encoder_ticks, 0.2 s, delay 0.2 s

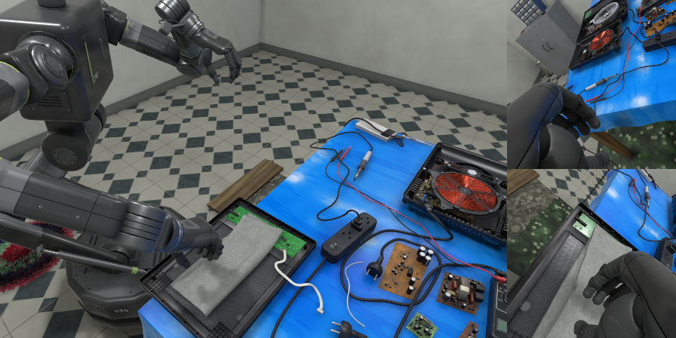R joints 28 102 -56 102 137 -35 -73, 343 -476 78, -2 -2 -100, 71 71 -3, 27, tips 15 25 124, 21 68 125, 4 68 125, -12 68 122, -28 70 109. L joints 64 7 -47 124 27 -114 48, 434 -22 281, 16 -7 -98, -93 33 -17, 28, tips 15 -25 124, 21 -68 125, 4 -68 125, -12 -69 122, -28 -71 109. Torso joints 222. Camera 428 -914 667, 8 77 -63, 99 -10 0
2367,3205,1415,3208,3612,1648,1212,27,15,25,124,21,68,125,4,68,125,-12,68,122,-28,70,109,2780,2131,1515,3463,2353,750,2590,28,15,-25,124,21,-68,125,4,-68,125,-12,-69,122,-28,-71,109,222

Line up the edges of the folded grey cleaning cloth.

2387,2985,1620,3184,3211,1490,1590,28,15,25,124,21,67,125,4,69,125,-12,68,122,-27,71,109,2780,2131,1514,3463,2352,750,2590,28,15,-25,124,21,-68,125,4,-69,125,-12,-68,122,-28,-70,110,222
